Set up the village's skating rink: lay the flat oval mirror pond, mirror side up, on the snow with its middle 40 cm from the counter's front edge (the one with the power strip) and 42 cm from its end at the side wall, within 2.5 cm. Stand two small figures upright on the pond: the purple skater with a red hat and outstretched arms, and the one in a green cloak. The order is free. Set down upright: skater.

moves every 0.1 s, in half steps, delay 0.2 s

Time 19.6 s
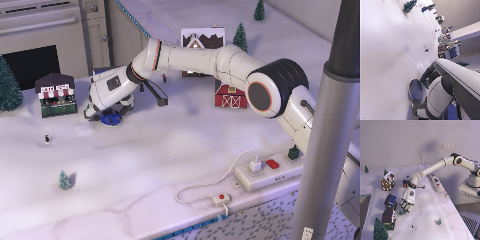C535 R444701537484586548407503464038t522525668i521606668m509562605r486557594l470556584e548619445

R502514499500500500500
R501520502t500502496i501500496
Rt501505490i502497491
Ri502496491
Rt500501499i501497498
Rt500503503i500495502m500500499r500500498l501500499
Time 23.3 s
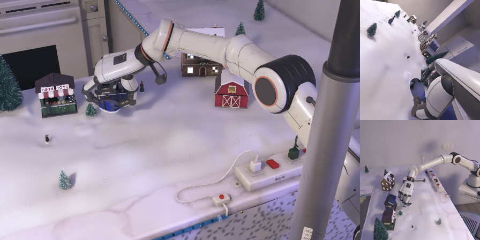C535 R446688533479596516402480492033t522529660i523603660m509563590r486561580l469560573e552617447

R505492493472518511500
R505492493472520513500
R506494495472520513500
R506496495472518511500
R505496490472518511500
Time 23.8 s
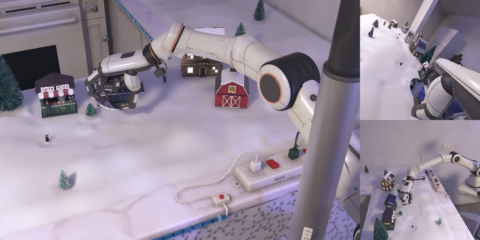C535 R446686531469595495406471517033t522529660i523603660m509563589r486561580l469560573e555617449

R505496490474520512500
R506496492472520513500
R506496492471518512500
R505498490472518511500
R505498488472520511500
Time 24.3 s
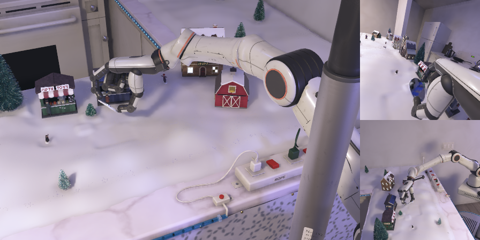C535 R446685529457587477415469542033t522529660i523603660m509563589r486561580l469560573e558615449

R507498489472520511500
R507498489472518511500
R507500489472518511500
R505502488472518511500
R505500488472520511500
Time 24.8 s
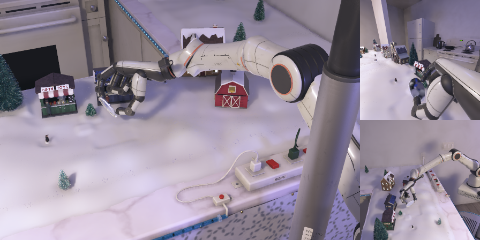C535 R447684526443574464427476564033t522529660i523603660m509563589r486561580l469560573e560612448

R505500485472520511500
R507502484472518511500
R507506484472518511500
R507508484474518512500
R508514482475518511500
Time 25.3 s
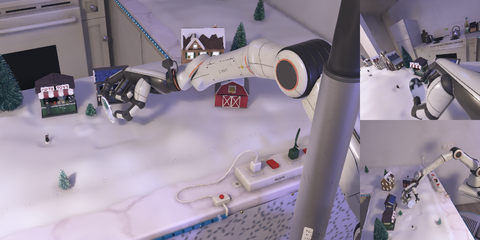C535 R447684523429556458443489581033t522529660i523603660m509563589r486561580l469560573e562608446

R507520486480514507500
R504520489
R503520492
R503518495
R502514496500500500500
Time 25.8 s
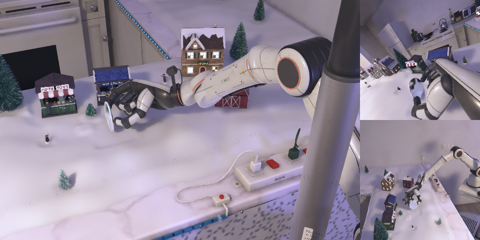C535 R448689519421544458453500589033t522529660i523603660m509563589r486561580l469560573e562606445

R500512497
R500506497
hold
hold
hold
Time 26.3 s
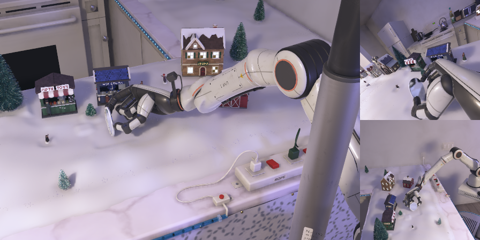C535 R448692519421544458453500588033t522529660i523603660m509563589r486561580l469560573e561608446

Rt501518494m500501499l500500499
R503500497
R503502497
R502502499
hold
R500502497
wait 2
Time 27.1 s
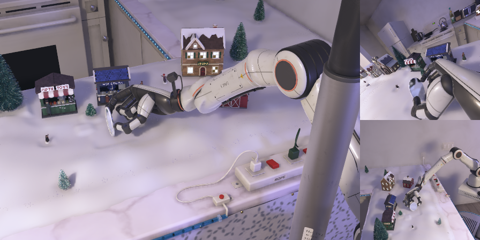C535 R449693519421544458453500588034t522529660i523603660m509564589r486561580l468560572e561608446

R504502499500500503500
R508500501498500504500
R510500502498500504500
R511500504497500505500
R513502502497500505500
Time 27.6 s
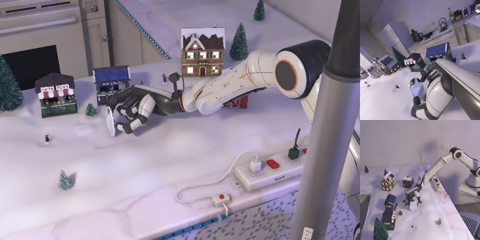C535 R449693520420542458453500589034t522529660i523603660m509564589r486561580l468560572e561608446

R513502502497500505500
R513502502497500505500
R511502504498500507500
R511504504498500507500
R510504502
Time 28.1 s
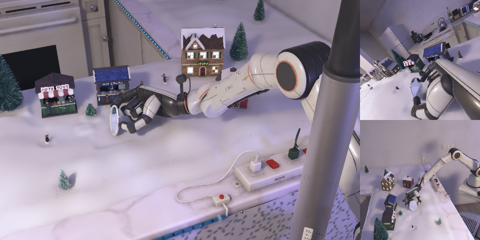C535 R452693521418537457454500589033t522529660i523603660m509564589r486561580l468560572e562610448

R508504501498500501500
R506502500498500501500
R504502499
hold
Rt500514496i502487496
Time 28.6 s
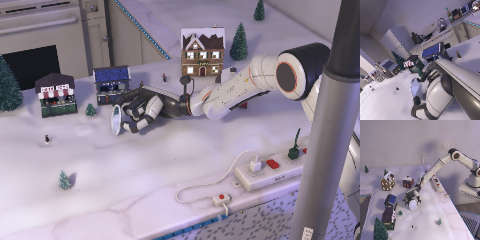C535 R453693522417534456454500589033t522529660i523603660m509564589r486561580l469560572e563612450

R504498499502500499500t500505499i501495499
R504494499502500496500t500499501i500500501
R506492500502500496500t498498503i499501503
R506492500t497498504i499502504
R511494504502500496500t500499502i499502504m500499505r500499502l501498503
R515496505503500495500t501500501m500499508r500495505l501497504
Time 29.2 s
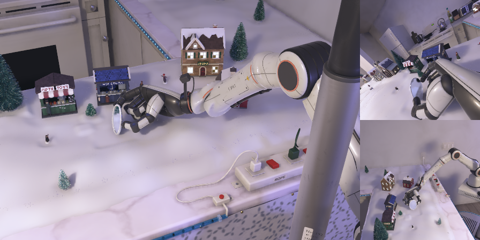C535 R454693522418536457454500589035t521527662i522604662m509564589r486561580l468559572e563610449

R521498506505500490500m500499508r500498508l501497508
R522502507505500488500m500500508r500499505l500500505
R523504509508500485500m500499507r500500503l501500503
R523506509511500482500m500499506r500500503l501500502
R523506509512500480500m500499504r500500503l501500502
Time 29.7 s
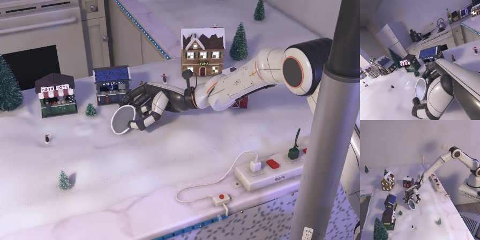C535 R459693525421544458454501589036t521527664i522606666m509563600r486558587l469557580e565608448

R523508509510500478500r500500503l500500502
R522506510510500481500r500500503l500500502
R523504509510500484500t500498503i500502503r500500503
R528504511510500484500l501499502
R529500512508498485500
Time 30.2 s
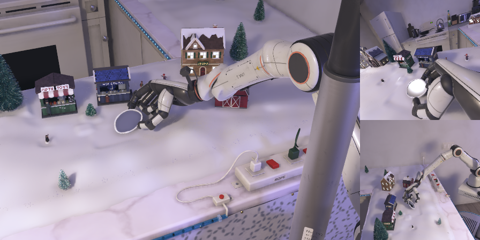C535 R465697528430561463454500589035t521527664i522606666m509562605r486557592l469556583e567604446

R530494514507498486500
R533492514507500486500
R532484512508500485500
R528480511508500482500
R515484505508500488500
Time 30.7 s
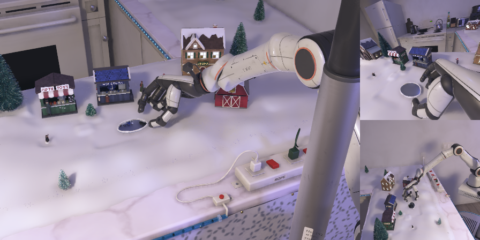C535 R474697532439572468454500589038t521525667i522608668m509562605r486557593l470555584e570602445

R506494500
hold
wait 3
R502496496
R500496494
hold
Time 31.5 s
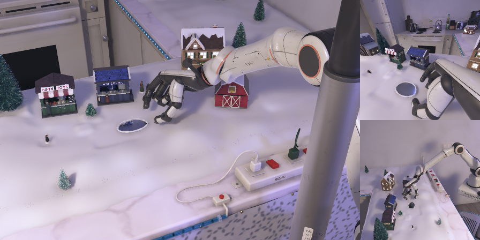C535 R477695534444578471454500589038t521525667i522608668m509562605r486557593l470555584e571599443

hold
hold
R488492489505502485500
R475486480509504471500
R471480478512506468500
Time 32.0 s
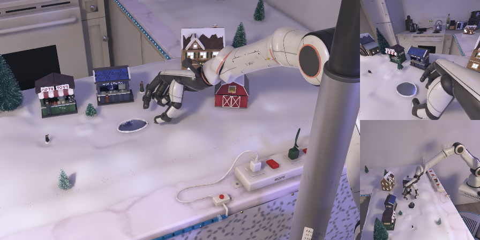C535 R477696534445579471454500589038t521525667i522608668m509562605r486557593l470555584e571599442

R477484483514506470500
R481486484512504471500
R483486486512502471500
R481486487512504471500
R480488486512504471500
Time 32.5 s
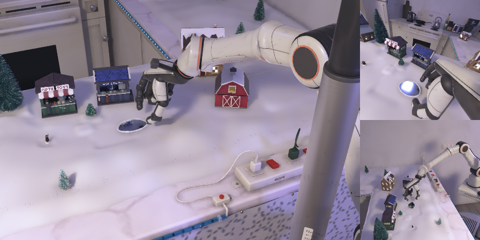C535 R471693530468593482458503591038t521525667i522608668m509562605r486557593l470555584e565595434

R479488484512504471500
R479490484514504470500
R479492484512504468500
R485494489510504475500
R493494495
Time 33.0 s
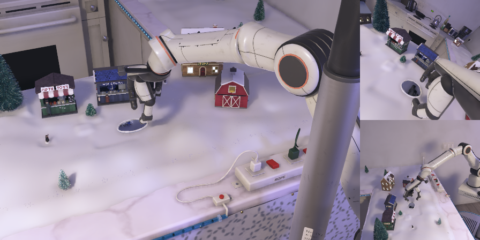C535 R467691527493600493463504593038t521525667i522608668m509562605r486557593l470555584e558596430

R500496497502500496500
hold
hold
R493514504500496500500
R485530510500494500500
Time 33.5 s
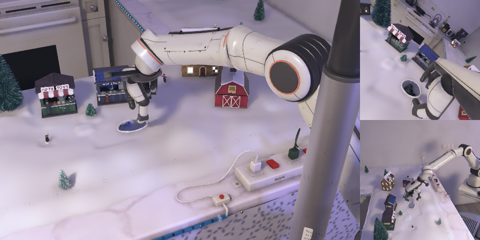C535 R466691526501600497465504594038t521525667i522608668m509562605r486557593l470555584e554598429

R485538510500496500500
R491530508501496502500
R497524503
R500520500
R500518497
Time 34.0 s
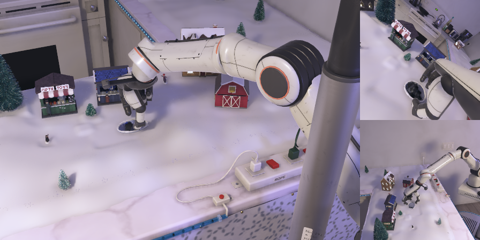C535 R463698528502600497461504592038t521525667i522608668m509562605r486557593l470555584e551602432

R500514497
R502506499
hold
Rt501500501
hold
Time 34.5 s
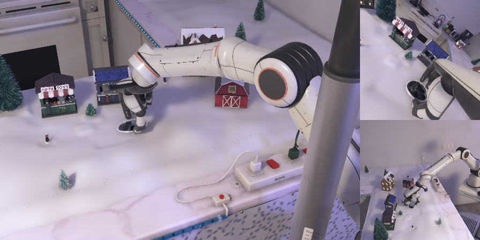C535 R462702528501600497461504592039t521525667i522608668m509562605r486557593l470555584e550604433

R503506497500500500500
R502512499497500500500
R503516500496500498500t501499501
R502516499t501502497i500498495
R503516497t502505491i501496491
Rt502506491i501495491
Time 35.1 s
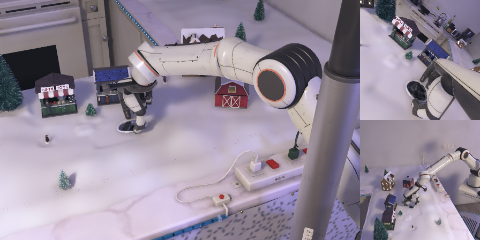C535 R462702529502600495461506592038t521525667i522607668m509562605r486557593l470555584e549605434

Rt501503495i500500501
Rt499503504i500496503m500500499r500500499l500500499
Rm500500497r500500497l500501498
Rt499504500i501495497m500500496r500500496l500501497
hold
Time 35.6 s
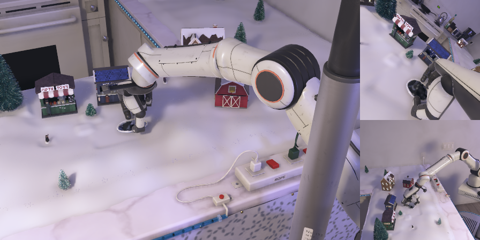C535 R462703529502600494461506592033t522529660i522604662m509562605r486557593l470555584e549605434

Rm500500498r500501498l501500498
hold
hold
R503498497t500506499i501494498m500500498r499500498l500500499
R503494497
R503488497t500508498i501493498m500501497r500501498l500501498
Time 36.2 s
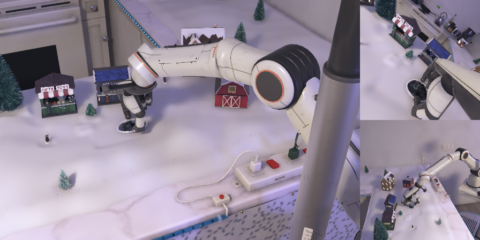C535 R462703529502600494461506592032t522529661i522604660m509562600r486558589l470556580e549605434

R502484499
R502480499t501510498i501492498m500500498r500501498l500501498
R502478499
R502474499t501511497i502490497m500500498r500500498
R502472499
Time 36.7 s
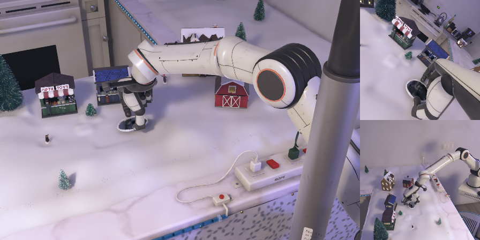C535 R463701529503600494461506592033t522529661i523603660m509562597r486559586l469557578e550604433

R500480497t501512497i502489497m500501498r500501498l501500499
Rt500513496i501488496l501500498
hold
Rt501515496i502487496m500500498r499501498
hold
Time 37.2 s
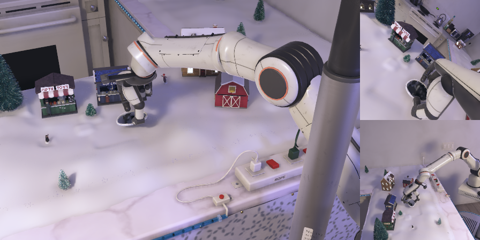C535 R462696529503600494461506592033t522529661i523603660m509563594r486559584l470558576e550603433

Rt501516495i502485495m500500498l500501499
R503498500
Rt501518495i502484495m500500498r500501498l500501498
hold
hold
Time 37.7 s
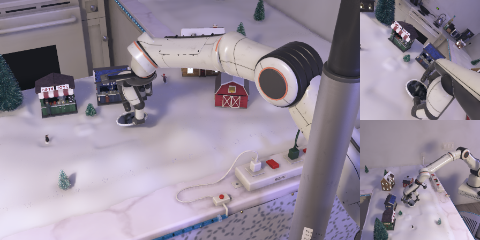C535 R463696529503600494461506592033t522529661i522603660m509563592r485560582l469559574e550603433

R523488493
R548478488
R571474487500502500500t501519494m500501499r500501499
R584482484500504500500
R595488482500508500500
R604492480499510498500
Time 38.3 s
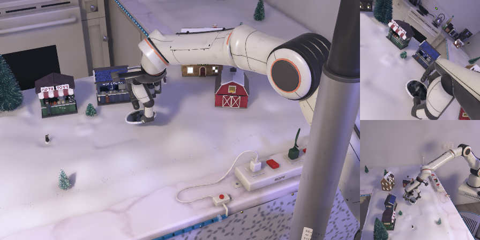C535 R472693527502600495461506592033t522529661i522603660m509563590r486561580l469559573e556596430

R608494482499510498500
R608496482499510498500
R609498480500512500500
R609498480500514497500
R608498482500514497500
